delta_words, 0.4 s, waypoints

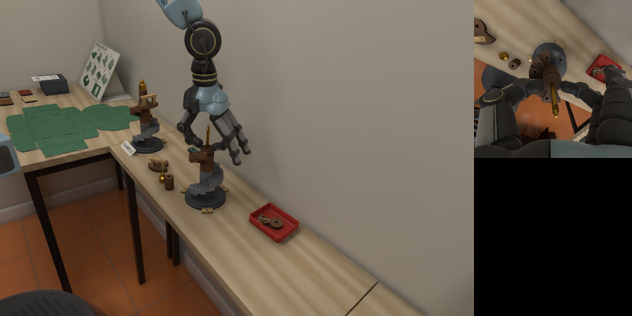R -47 378 700, 8 100 -1, 93 -7 -35, 28, tips 0 -28 158, 30 101 174, 0 23 161, -30 95 176. Camera 550, 4 50 86, 100 -9 0

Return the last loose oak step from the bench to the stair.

R down 5 tipaway 0 close 15t500508497i500500500m500488495r500501500
